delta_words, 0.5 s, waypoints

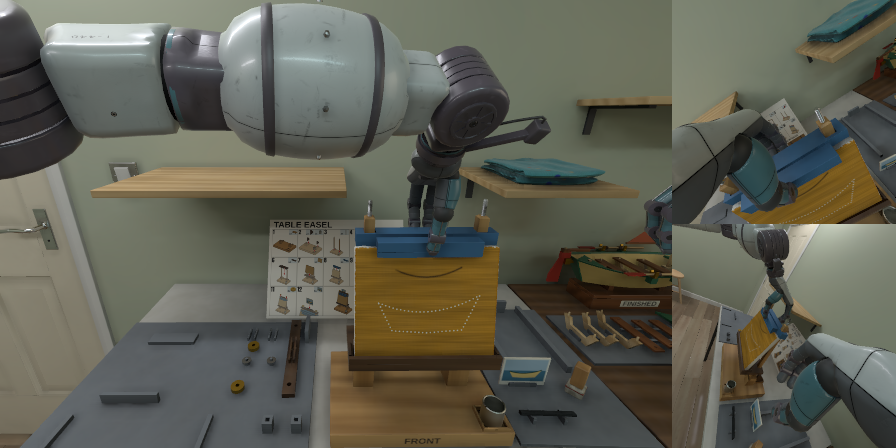R 511 182 403, -17 98 11, -81 -21 55, 34, tips 21 31 153, 33 85 154, 9 86 154. L 161 205 503, 0 100 2, 2 2 -100, 49, tips 21 -25 153, 34 -94 154, 10 -94 154. Base. Head 0 20. Camera 1389, 0 34 94, 100 0 0

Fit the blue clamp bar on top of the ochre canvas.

R right 0 open 1t500500500i500499500 L down 1 cw 1 open 3t500502500i500498500m500499500 E499500
